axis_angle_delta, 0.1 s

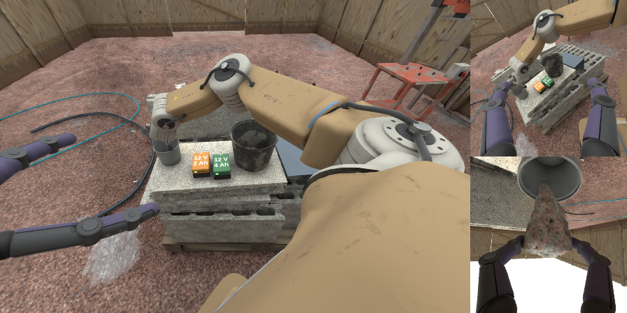R 698 -334 825, 80 -32 -51, 37 93 0, 68, tips 0 -45 146, 0 40 146. L 294 -68 1091, 19 -91 -38, -96 -9 -26, 126, tips 0 75 146, 0 -74 147. Camera 86 -63 1259, 44 -55 -71, -78 -63 0

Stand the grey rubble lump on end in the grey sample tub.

right position: -0.2 0.0 -3.2; rotation: -0.06 -1.00 0.00 1.1; gripper: 5.3; thumb: 0.0 2.9 -0.6; index: 0.0 -4.1 -1.3
left position: 0.0 0.0 0.0; rotation: -0.27 -0.96 -0.09 0.1
